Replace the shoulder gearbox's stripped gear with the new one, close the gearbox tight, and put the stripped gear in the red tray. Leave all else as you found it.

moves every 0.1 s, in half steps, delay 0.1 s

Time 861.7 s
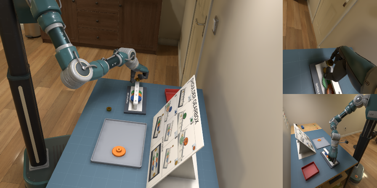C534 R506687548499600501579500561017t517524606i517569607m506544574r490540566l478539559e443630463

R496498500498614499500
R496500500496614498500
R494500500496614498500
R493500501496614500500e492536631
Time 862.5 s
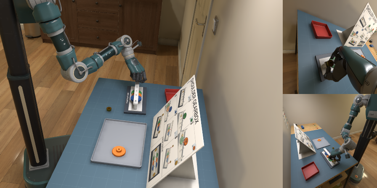C534 R506687548500600501567501426017t517524606i517569607m506544574r490540566l479539560e431651506

hold
hold
Rt500504500i500497500
Rt501505500i501496500
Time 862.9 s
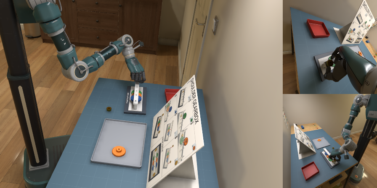C534 R505687547500600500564500423017t517524606i517569607m506544574r490540566l479539560e432651508

Ri501495500
Rt500501500i500496500
Rt499497500i500496501
Rt500500499i500498499l500500499
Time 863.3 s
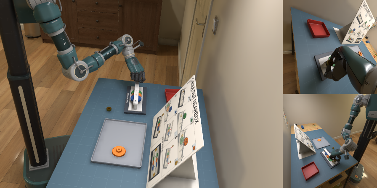C534 R505687548500600500564500423012t517527607i518564608m507544574r490540566l479539560e432651508

Rt500505498i501496498m500500497r500500498l500500498
Rt500507497i501494496r500500497l501500497
R497498503500492500500t500503499i500497499m500500497r500500497
R497498501500466500500t501505499i501495499m500500497r500500497l501500497
R500498500500436500500i501494498m500500497r500500497
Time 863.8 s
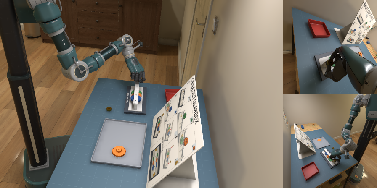C534 R505687548500600500567500425010t517529606i518564607m507544571r490540563l479539557e432651507

R501500498500406500500t500504498m500500497r500500497l500500498e501484390
R502500501500388500500m500500497r500500497l500500498
R502500501500380500500t500506497i501493497m500500497l500500498e522450361
R501500503502378501500i501492497m500500497r500501498l500501498
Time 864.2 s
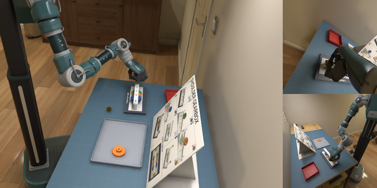C534 R506687548499600499600501493009t518529606i518563607m507544566r491540559l479539554e433645482

R501498503502378501500t500507497m500500497
R501498503503382499500i502491496m500501498r499501498l500501499
R501498503503392499500t500507497r499501499l500501499
R501498503502402501500m500501499
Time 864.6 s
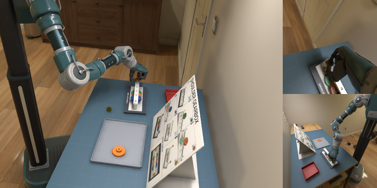C534 R506687548500600499574501567009t517530606i518563607m507545563r490541557l479540552e443630463

R500498504502408501500r500501499l500501499
R501498503502410501500e562444498
R501498503502412501500
R498500504501408503500r500502499
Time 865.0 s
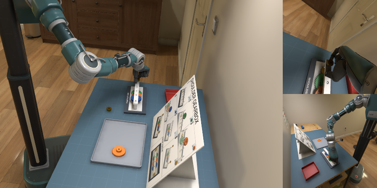C534 R506687548500600499528501596009t518530606i518563607m507545562r490542556l478541551e453621461

R498500504501400503500
R498500506500390500500
R498500506500384500500
R496498505499380502500
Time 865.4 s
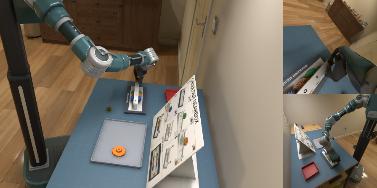C534 R506687549501600500450500587009t518530606i518563607m507545562r490543556l478542551e465619475

R496498505499378502500
R497498503499402502500
R497498503497446501500
R497498501
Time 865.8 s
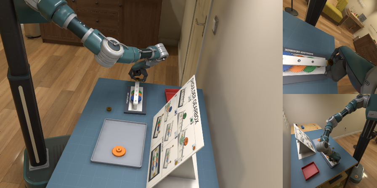C534 R506687549500600501409500541009t518530606i518563607m507545562r490543556l478541551e472617490

hold
hold
Rt500505497i501493497
R497498501500502500500t500502499i500498499
R497498501500504500500t500499500i500501500
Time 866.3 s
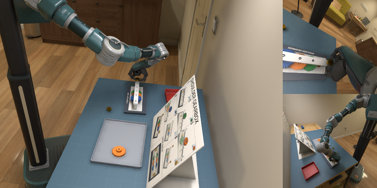C534 R506687549500600500408500539009t518530606i518563607m507545562r490543556l478542551e473617492

R497500501500510500500t500498500
R497500501500522500500t500498500i500501500
R497500501500538500500t500497500i500502500
R498498499500560500500t500495501i500504500e478504449
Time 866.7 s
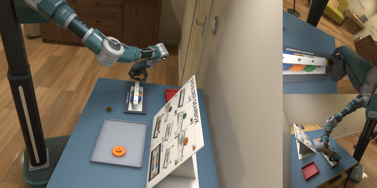C534 R506687549500600500411500546012t518528606i518565608m507545562r490543556l478541551e472617490

R498498499500580500500t499496500m500500501
R499498497500598500500t499499500i499502500m500499505r500499502l501498503
R499500497500606500500m500499506r500498506l500498505
R499498497501608498500m500500506r500498504l500499504
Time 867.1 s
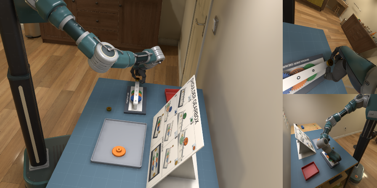C534 R506687549499600499445500583018t517524606i518569608m507545564r490543556l478541552e466619478

R498498499501604498500m500500506r500499506l500500502
R497498501501598498500m500499505r500499505l500500502
R497498501501590498500
R497500501501586498500m500500502
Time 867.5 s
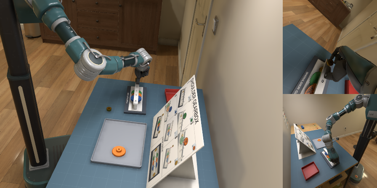C534 R506687548499600499514501599017t517525607i517569608m507544572r490541564l478540556e456619463

R496500500501586498500r500500501l501500502e454536491
R496500500501588498500
R496498500501594498500
R497498501500604500500l500500501
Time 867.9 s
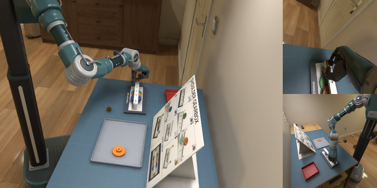C534 R506687548499600500572500569017t517525606i517569608m507544574r490540566l479539559e444628462

R496500500498612499500
R496500500498614499500
R496500500498614499500
R496500500497614501500e481554622
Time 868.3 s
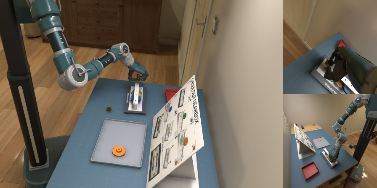C534 R506686548499600501599500510017t517525606i517569608m507544574r490540566l479539559e436641474

R493502501497614501500
R495500502496614500500
R492500503496586500500e507512601
R494498504497544501500
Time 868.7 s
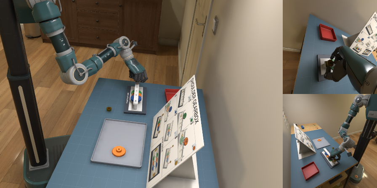C534 R506687547500600502577501437017t517525606i517569608m507544574r490540566l479539559e433650499

hold
R496500500
hold
hold
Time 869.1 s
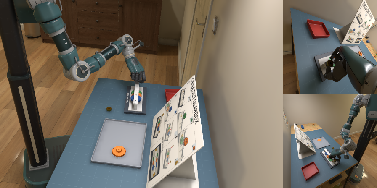C534 R505687547500600501564500423017t517525606i517569608m507544574r490540566l479539559e434650505

hold
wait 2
Rt500503500i500497500
Rt500505500i500495500
Ri500495500
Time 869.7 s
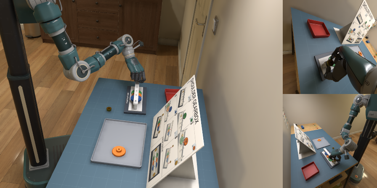C534 R505687548500600500564500423016t517525607i517568608m507544574r490540566l479539559e434650505

Ri501495500
Rt500499499i500498499
Rt501503498i501495498m500500498r500500498l500500499
Rt501507497i501492496m500500497r500500497l500500497
Rt501508497m500500497l501500497
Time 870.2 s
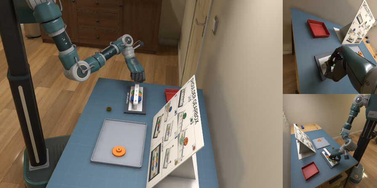C534 R505687548500600500564500423010t517528606i518563608m507544572r490540564l478540558e434650505

R497498503500494500500t501510497i502491496m500500497r500500497
R499498502500470500500m500500497r500500497l501501498
R499498502500440500500i502490496m500500497l500500498
R500498500500410500500m500500497r500500497l500500498e502482397
